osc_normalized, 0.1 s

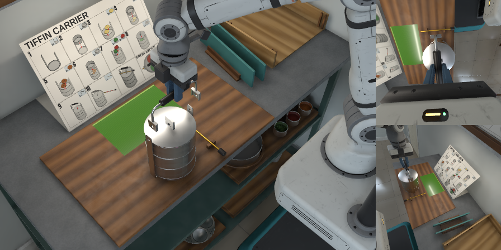R 425 311 291, 1 0 -100, -100 1 -1, 17. Base. Camera -125 806 1105, 44 -43 -79, -70 -71 0

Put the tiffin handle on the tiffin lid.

[0.000, 0.027, -0.023, 0.000, 0.000, 0.000, 1.00, 0.000, 0.000, 0.000]
